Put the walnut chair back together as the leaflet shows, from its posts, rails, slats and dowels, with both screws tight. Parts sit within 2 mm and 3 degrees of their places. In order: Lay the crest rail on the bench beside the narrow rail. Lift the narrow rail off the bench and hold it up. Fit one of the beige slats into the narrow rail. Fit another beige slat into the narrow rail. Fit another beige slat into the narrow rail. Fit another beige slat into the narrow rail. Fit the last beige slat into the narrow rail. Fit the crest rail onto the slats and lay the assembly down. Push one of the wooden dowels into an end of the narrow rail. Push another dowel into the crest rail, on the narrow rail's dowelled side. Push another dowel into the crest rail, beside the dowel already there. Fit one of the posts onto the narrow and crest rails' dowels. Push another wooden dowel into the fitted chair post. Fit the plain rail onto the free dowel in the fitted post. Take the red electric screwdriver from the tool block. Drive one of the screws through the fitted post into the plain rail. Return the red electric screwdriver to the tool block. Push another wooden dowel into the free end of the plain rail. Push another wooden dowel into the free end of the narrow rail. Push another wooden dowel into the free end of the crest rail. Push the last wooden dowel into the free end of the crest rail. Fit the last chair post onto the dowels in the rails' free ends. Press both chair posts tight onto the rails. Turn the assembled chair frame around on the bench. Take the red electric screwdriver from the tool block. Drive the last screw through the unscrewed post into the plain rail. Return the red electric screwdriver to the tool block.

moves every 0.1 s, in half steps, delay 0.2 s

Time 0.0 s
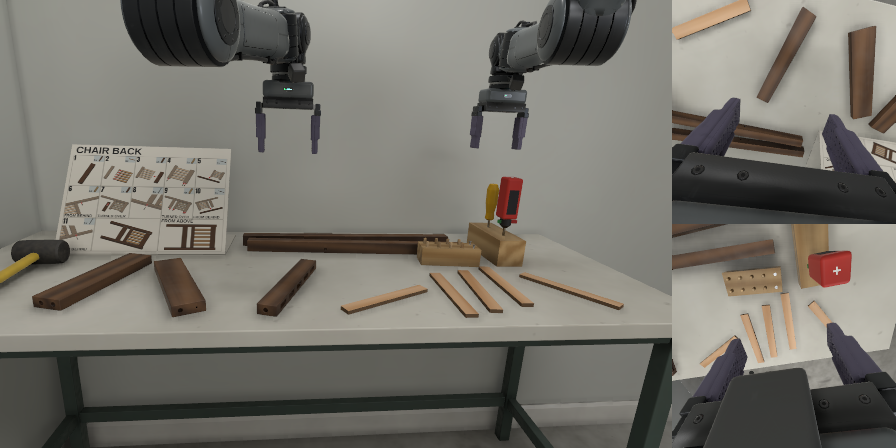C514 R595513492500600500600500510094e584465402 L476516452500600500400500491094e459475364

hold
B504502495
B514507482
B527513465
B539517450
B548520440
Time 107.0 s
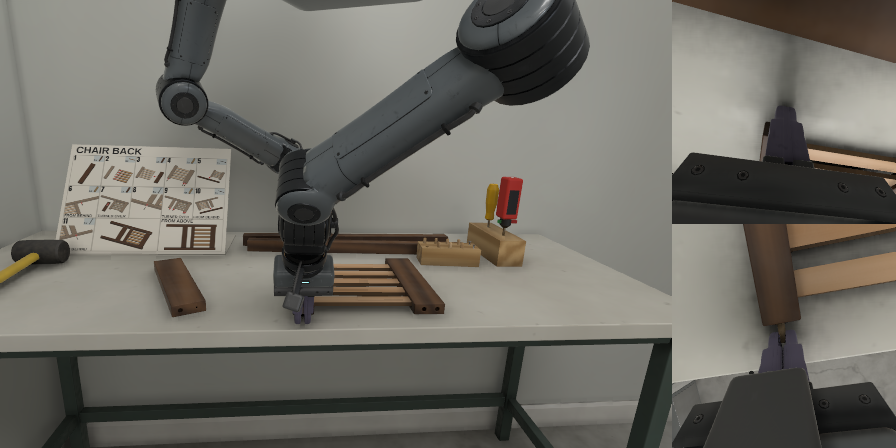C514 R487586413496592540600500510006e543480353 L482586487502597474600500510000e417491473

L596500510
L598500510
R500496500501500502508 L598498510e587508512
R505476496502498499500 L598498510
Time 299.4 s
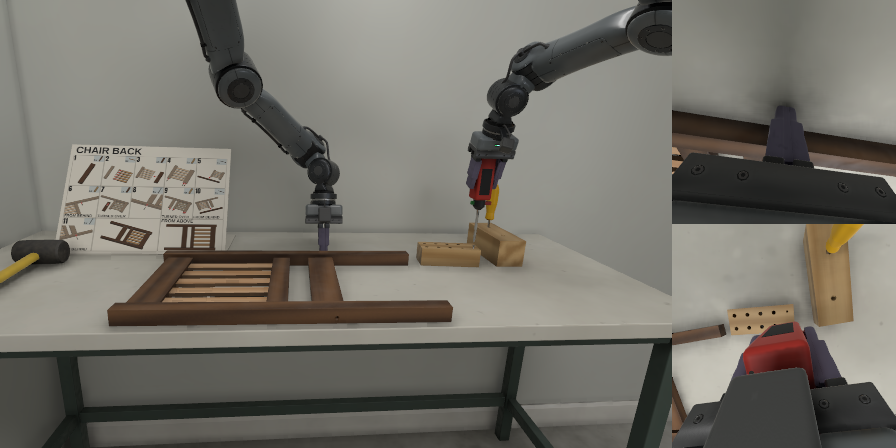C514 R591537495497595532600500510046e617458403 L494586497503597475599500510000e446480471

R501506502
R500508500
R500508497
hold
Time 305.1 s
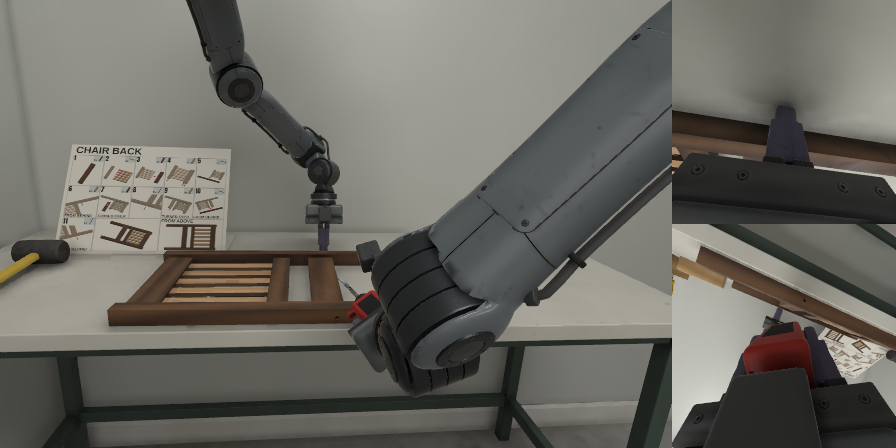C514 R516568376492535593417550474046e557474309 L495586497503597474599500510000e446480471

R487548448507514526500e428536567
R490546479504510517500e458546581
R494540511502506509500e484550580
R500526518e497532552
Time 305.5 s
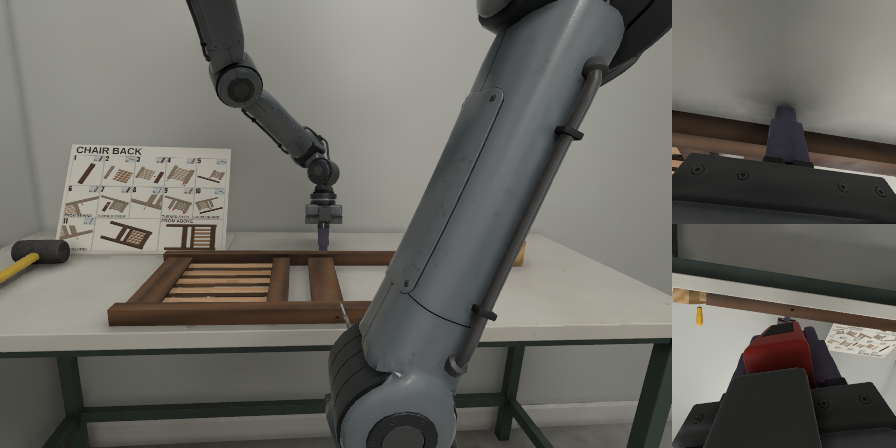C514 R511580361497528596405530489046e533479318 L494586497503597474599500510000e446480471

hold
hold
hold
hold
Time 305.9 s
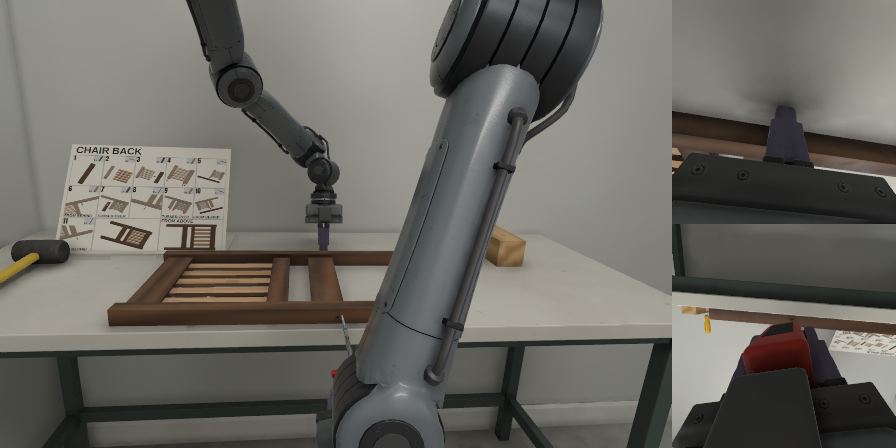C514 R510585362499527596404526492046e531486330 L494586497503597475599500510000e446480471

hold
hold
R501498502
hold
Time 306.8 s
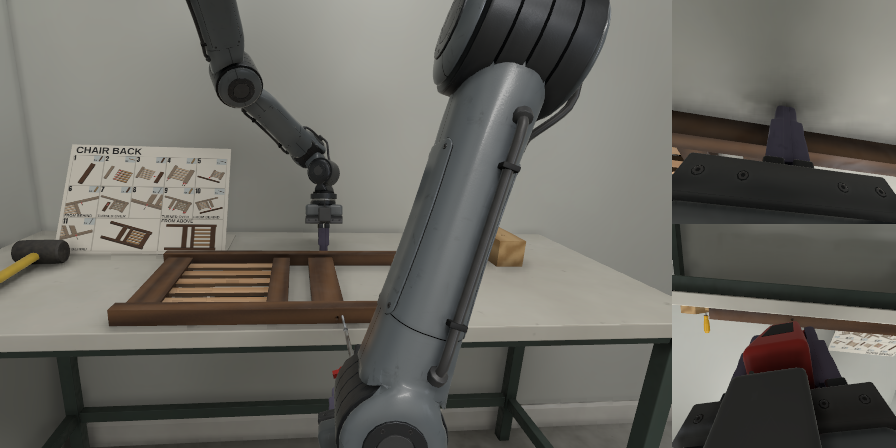C514 R510585362499527596404526492046e531485329 L494586497503597475599500510000e446480471

Re514498488
R500500500
Re513504500
hold
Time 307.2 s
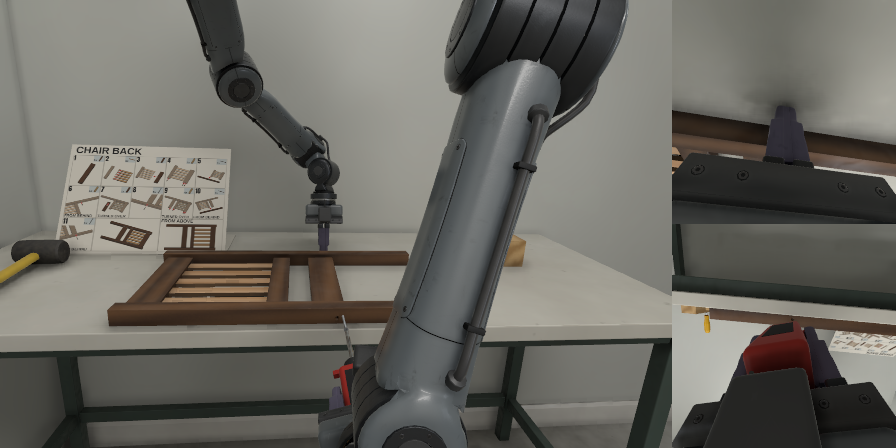C514 R510585362499527596404526492046e533485327 L494586497503597474599500510000e446480471

R500502500 L503500497
R491506502 L503500492
R488508505501502502500 L502500490
R488508505 L502500490500502500500
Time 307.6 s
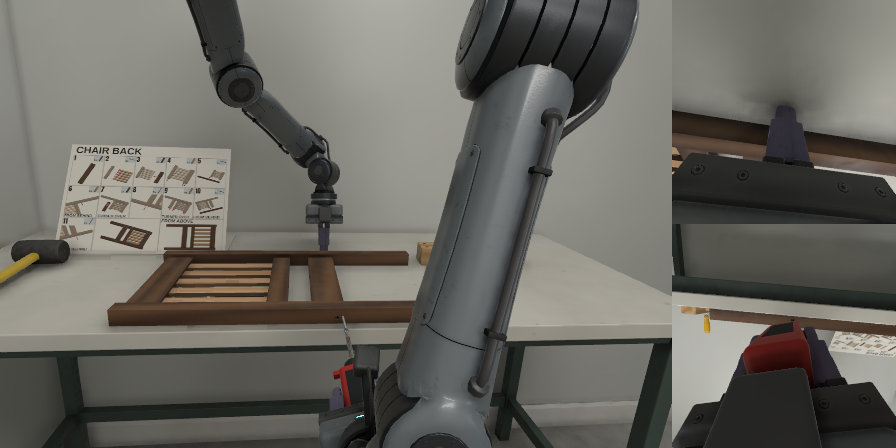C514 R510586362499527596404526492046e534486328 L495586497503597475599500510000e446480471

R491504508 L503500495
R495500504 L502500496
hold
hold
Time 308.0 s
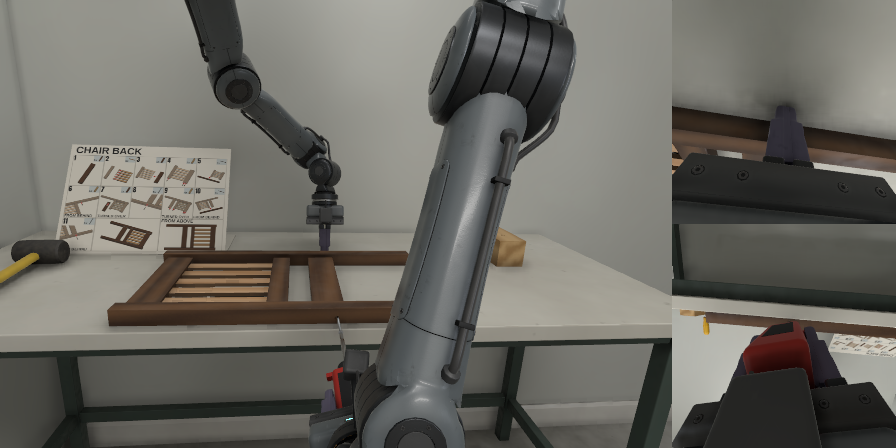C514 R508587364500527596404525493046e532490339 L495586495503597475600500509000e446481470

hold
hold
R500500503e498498494
R500500506e499498493
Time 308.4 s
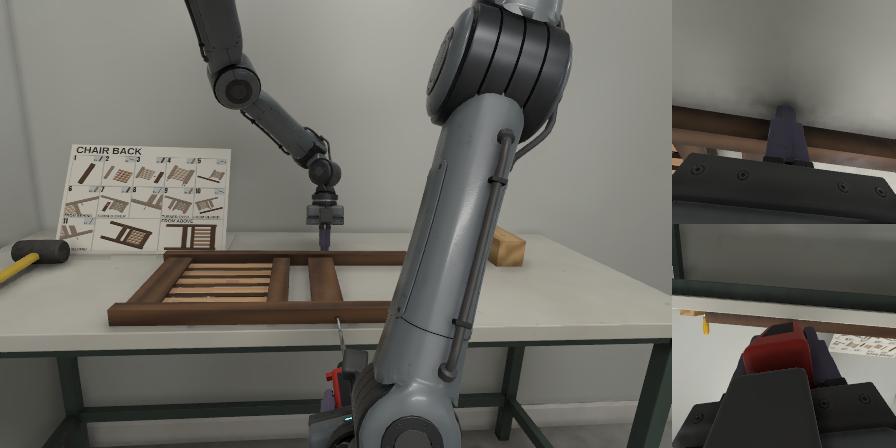C514 R508587364500527596404526493046e532490340 L495586495503597474600500509000e445481470

R498502507e499500498
R499502508
R499502517 L502500499
R497500521e506490474
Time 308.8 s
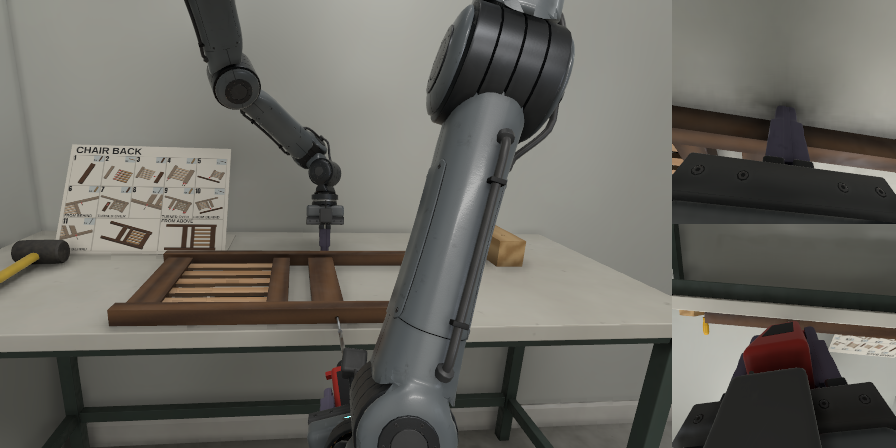C514 R507588365500527596404525493046e532490339 L495586495503597474600500509000e445481470

R497498521
R500498521 L500500497
R498498523 L499498496
R497498521 L501498492
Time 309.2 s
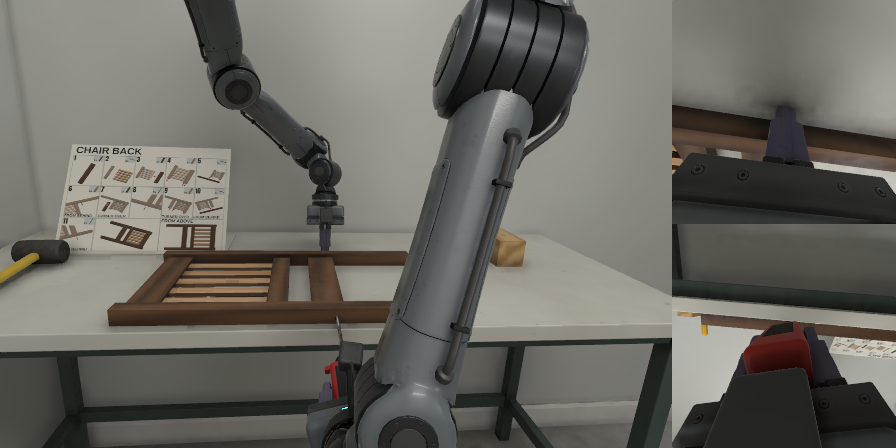C514 R507588369500526596404526493046e533489335 L495586495503597474600500509000e445481470

R499500517 L501500489
R499500511 L501502483
R499500517 L501502480
R498500523 L500502476
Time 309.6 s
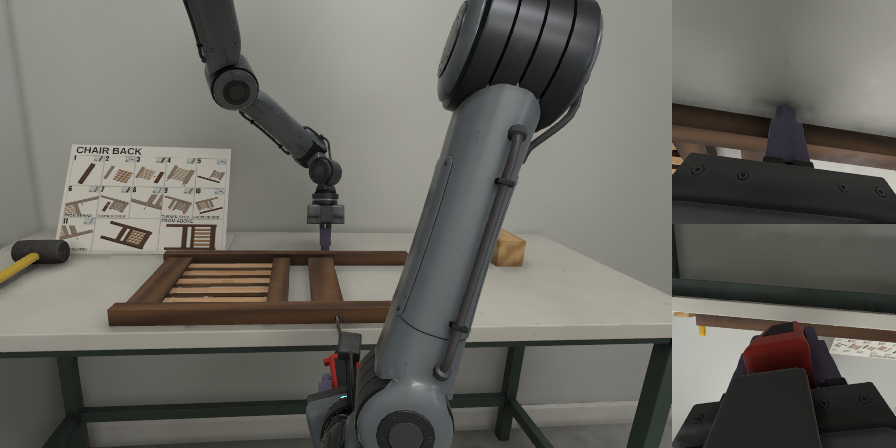C514 R507588373500526596404525493046e532487332 L495585495503597475600499509000e444482470

R498500528 L501502473
R499498533 L502504469
R497498534 L504504468
R497500534
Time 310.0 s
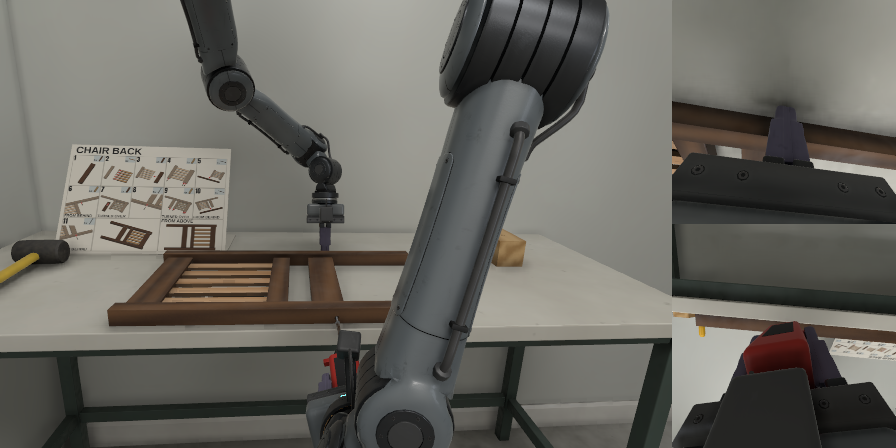C514 R507588373500527596404526492046e532487331 L495585494503597477599500510000e442482469

R497502534
R499502535
hold
R497502537
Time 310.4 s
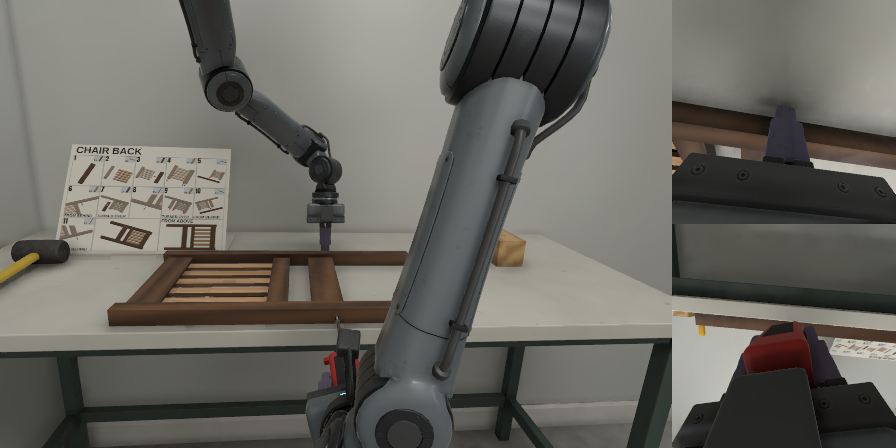C514 R507587373500527596404526493046e532486330 L495585495503598479599500510000e442482469

hold
hold
R497502537
hold
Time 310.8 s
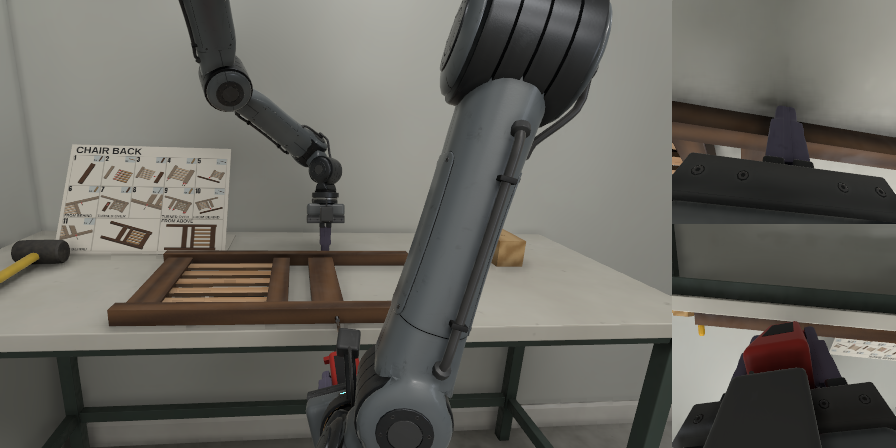C514 R507587373500527596404526493046e532486330 L495585495503598479599500510000e441482469

R497502537
R497502537 L503504466
R497502537
R497502537
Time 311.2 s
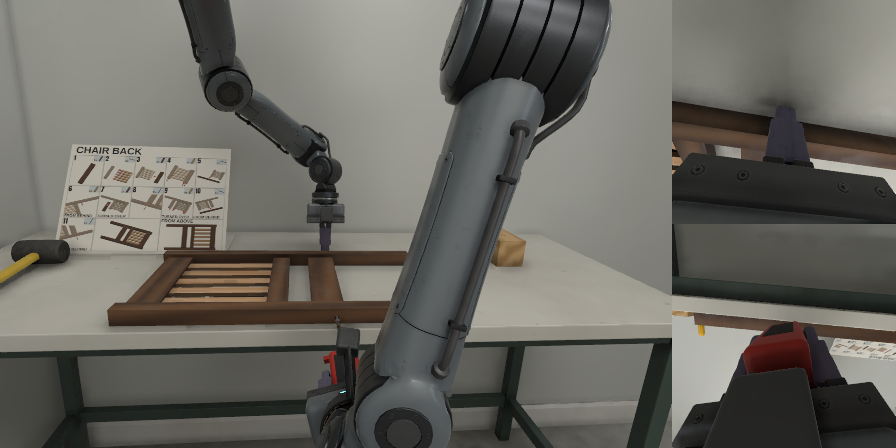C514 R507587374500527596404526493046e532486330 L495585494503598479599500510000e441482469

R497502537
R497502537
R497502537501500502500
R496502538
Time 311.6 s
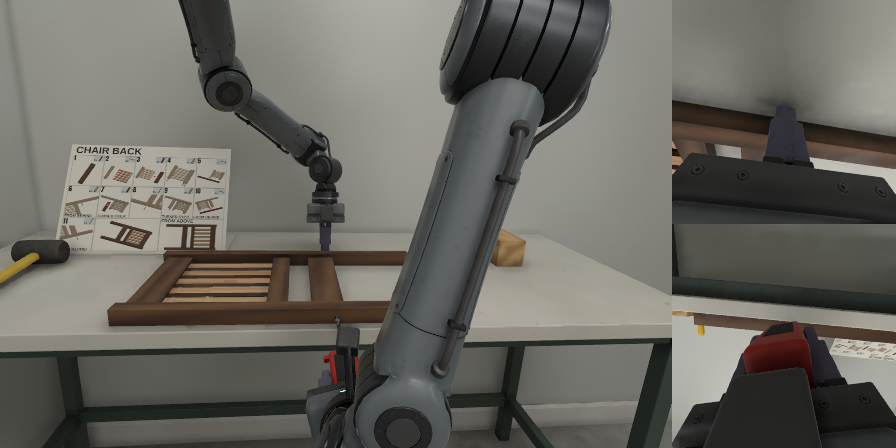C514 R506587374500527596404526492046e532486330 L495584495503598479599499510000e441482468

R496502538
hold
R497502539 L501508465
hold
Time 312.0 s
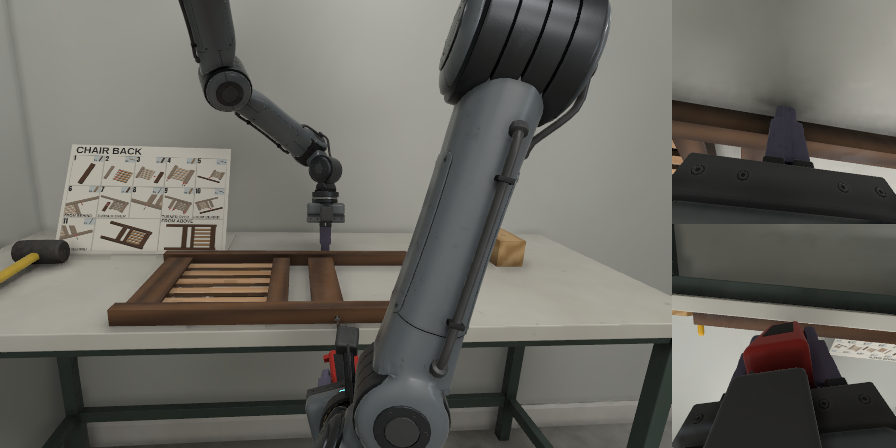C514 R506587375500527596404527493046e532486330 L495584495503598479599499511000e441482469

R497502539
hold
R497502539
R497502539 L503508463
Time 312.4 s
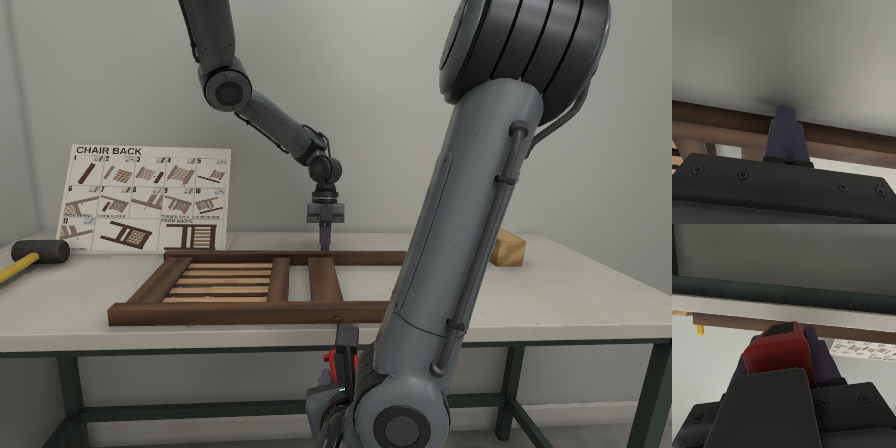C514 R506587375500527596404527492046e532486330 L495584495503598479599499511000e441482469

R497502539
R495502541
hold
R495502541
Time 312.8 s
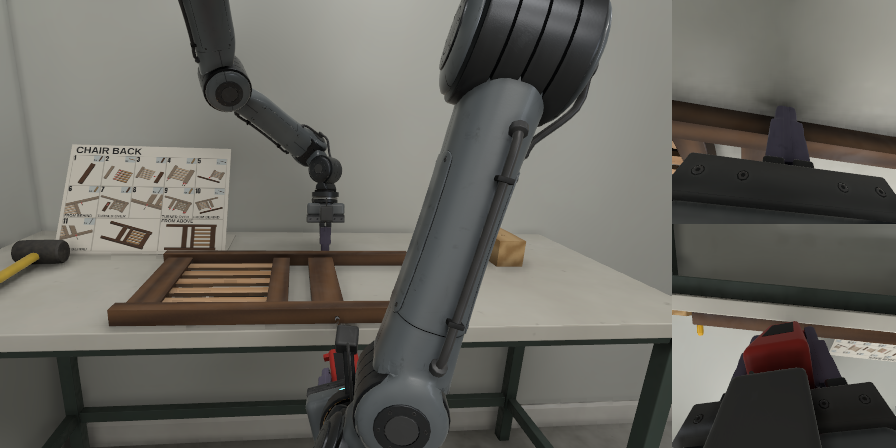C514 R506587375500527596404527492046e532486330 L495584495503598479599499511000e441482468

hold
R497502542
hold
R497502542
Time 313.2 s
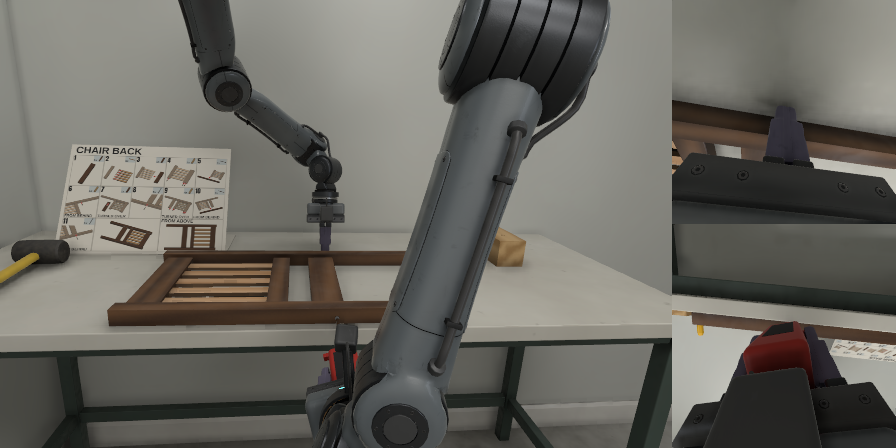C514 R506587376500527596404527493046e532486330 L495584495503598479599500511000e441482468

hold
R497502542
R495502544
hold
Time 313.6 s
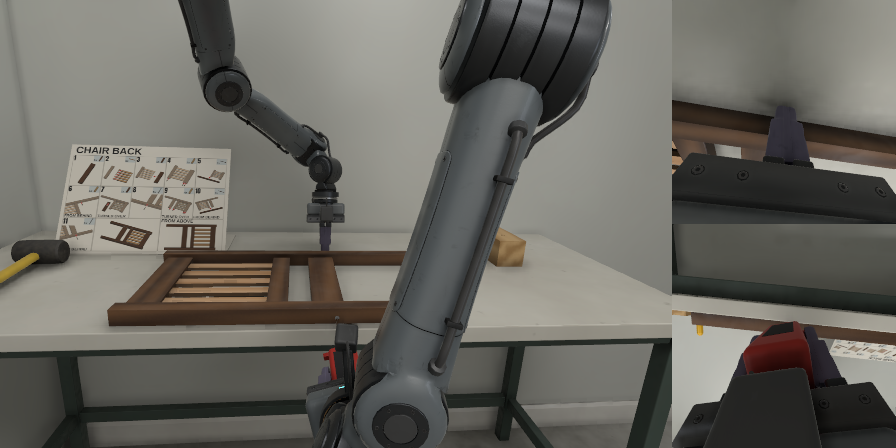C514 R506587376500527596404527492046e532486330 L495584495503598479599500511000e441482468

R495502544
hold
R497502545
L503506461
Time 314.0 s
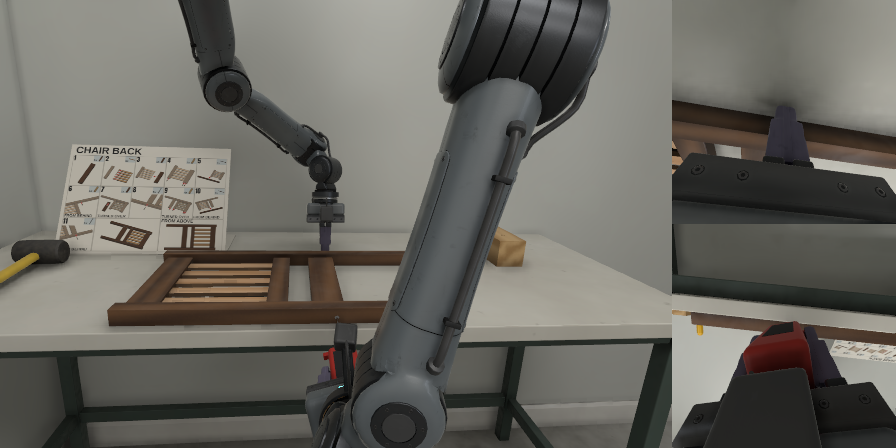C514 R506587376500527596404527493046e532486330 L495584495503598479599500511000e441482468

R497502545
hold
R495502546
hold
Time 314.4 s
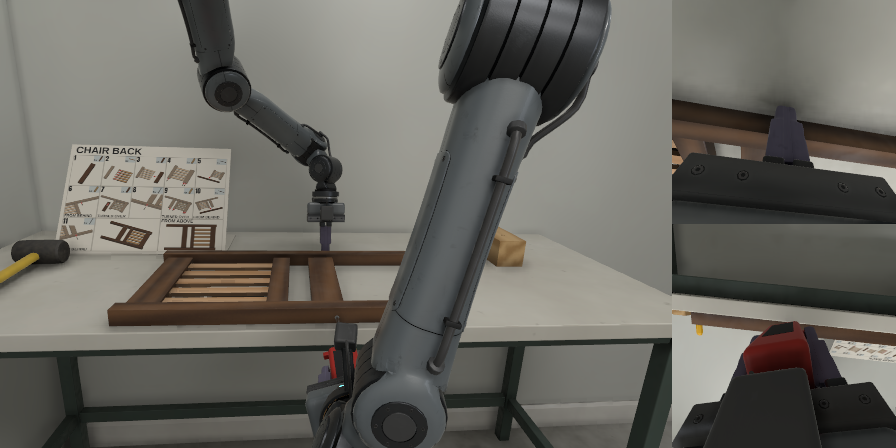C514 R506587377500527596404527492046e532486330 L496584495503598479599499511000e441482468

R495502546
hold
R495502546
hold
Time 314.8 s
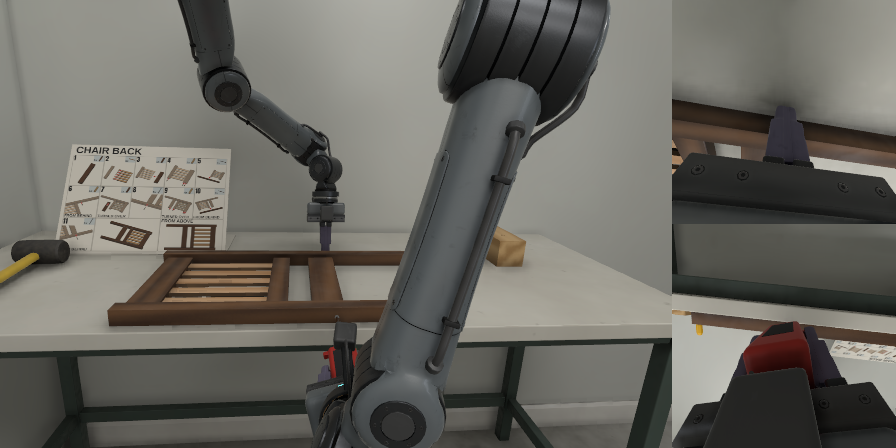C514 R506587377500527596404528493046e532486330 L496584495503598480599499511000e441482468

hold
R496502532 L501512473
R499504520 L500514484
R500504506 L499510498
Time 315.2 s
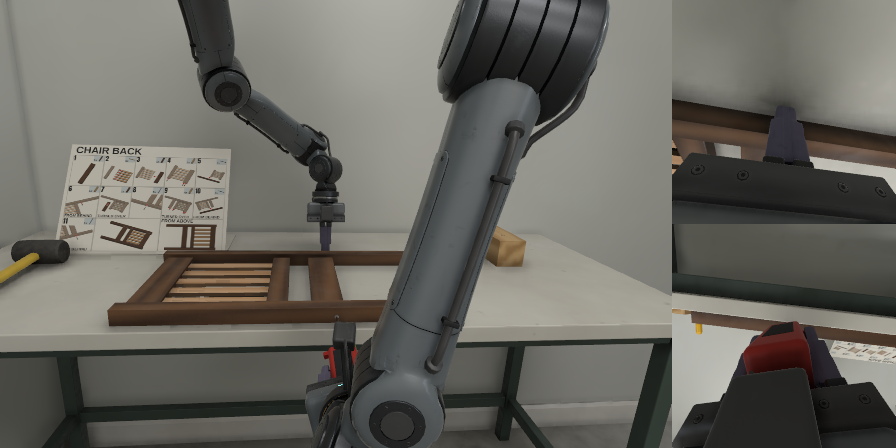C514 R506587377500527596404529492046e532486330 L496584495503598480599499511000e441482468

R502502490 L498500510
R507494478497496497500 L498472513
R515482471497494490500 L497444508
R517468496496492483500 L494430500
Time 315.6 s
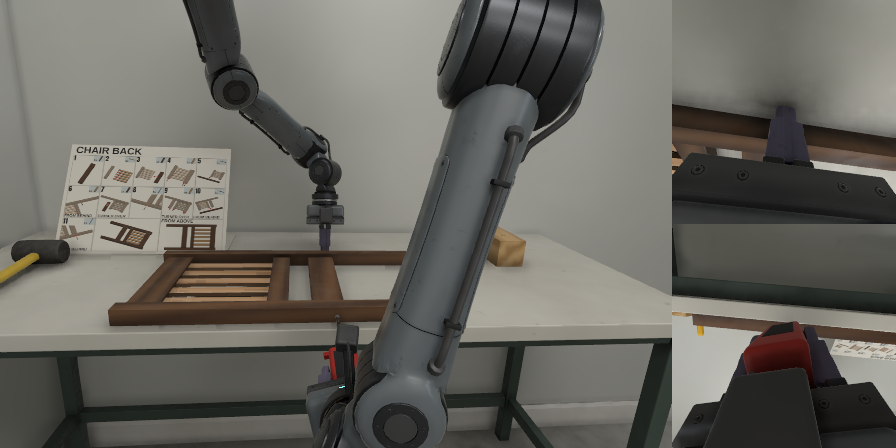C514 R506588376500526597404526493046e532487332 L495586495503597475600500509000e445481470

R519456531495488478500 L495428497
R523450551493486477500e498442430 L492428497498494501536e460480518
R531442560494484471500 L475432477501478504500e427468526
R531432573495482467500 L454442455504462507500e397466515
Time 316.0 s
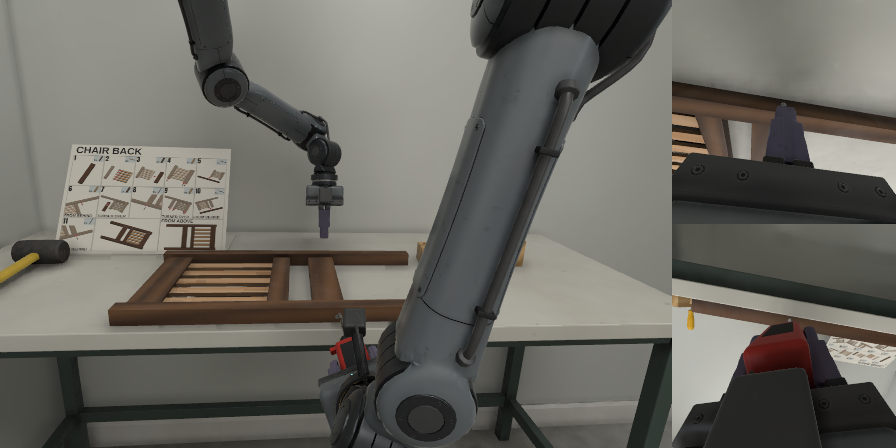C514 R510582376496530595408536485046e534477316 L494572496503597475600499509000e438480472

R532428570493482467500 L437468436504448507500e384470494
R535430568491482465500 L429492424505438509500e385468483
R536430569491480465500 L427502421505434509500e393464476
R534430573493480467500 L428500425507432508500e402468463
